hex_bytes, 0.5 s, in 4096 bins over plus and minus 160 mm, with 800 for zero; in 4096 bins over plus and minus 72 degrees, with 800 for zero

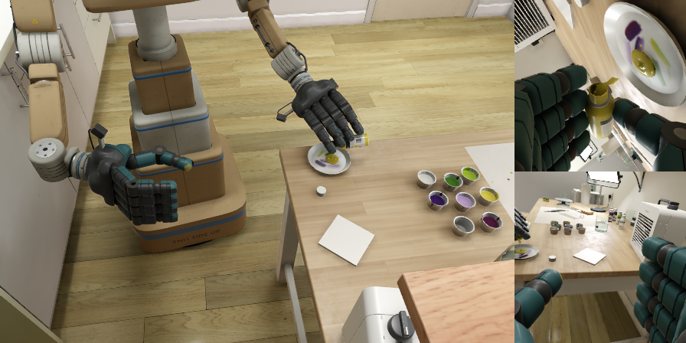R -165 647 514, 99 8 -15, -14 -13 -98, 89, tips 0 -59 181, 43 56 183, 14 56 183, -14 56 183, -43 56 183. L 242 741 746, 54 35 -76, 22 82 53, 25, tips 0 26 179, 43 -25 183, 14 -25 183, -14 -25 183, -43 -25 183. Camera 818, 1 76 64, 100 -2 0

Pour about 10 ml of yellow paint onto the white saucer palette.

8008008008008008006CB8008008008008008008008008008008008008008008008047F57EF80F7D7829EF8800800800800800800800800800800800800800800800
